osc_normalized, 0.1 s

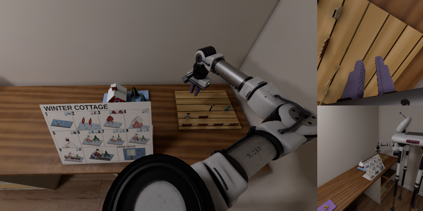R 742 -194 128, 1 0 -100, 74 67 1, 18. Base. Head 0 53. Camera 244 0 665, 61 0 -80, 0 -100 0

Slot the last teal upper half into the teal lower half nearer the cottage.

[-0.030, -0.131, -0.009, 0.002, -0.002, -0.111, 0.67, 0.000, 0.000, 0.000, 0.000, 0.000]
